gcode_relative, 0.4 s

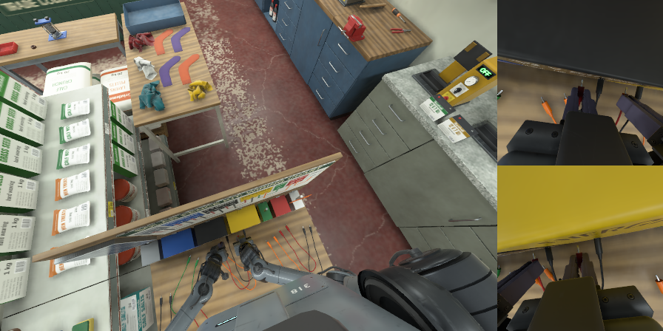R 185 44 66, 36 16 -92, -1 -98 -17, 11. L 185 148 65, 36 -17 -92, -1 -98 18, 11. Base. Camera 213 -19 1061, 34 -12 -93, -33 -94 0

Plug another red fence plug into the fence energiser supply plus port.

T1 G91 G1 X10.6 Y1.7 Z-0.4 A0.0 B0.0 C0.0 S0.0
T2 G91 G1 X9.5 Y1.6 Z-0.3 A0.5 B-0.2 C0.0 S0.0
